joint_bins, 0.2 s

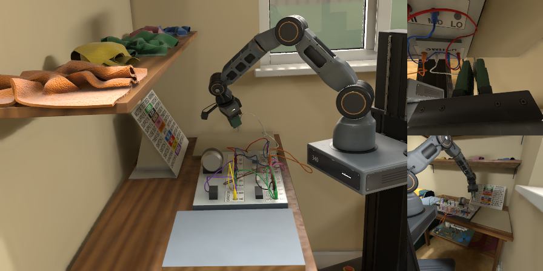R joints 45 36 94 155 -63 -31, 334 -374 171, -40 -14 -90, 4 -99 14, 10. Torso joints 498. Base. Camera 1025 1191 676, -32 -90 -31, -93 35 -6

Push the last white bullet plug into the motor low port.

120 153 102 131 102 119 0 128 128 128 128
